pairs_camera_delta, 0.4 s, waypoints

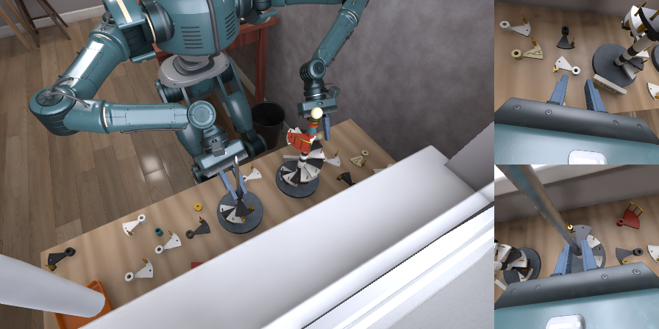R -22 69 629, 39 89 24, -84 46 -30, 18. L 236 -85 800, 18 97 18, -97 20 -12, 32. Base. Camera 677, -1 -57 -82

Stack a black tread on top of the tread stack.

R: position x=+1 y=+17 z=+24 rotation rx=+0.1 ry=+0.0 rz=+0.0 grip=-18 | base forward=+0 left=+0 turn_left=+0.0
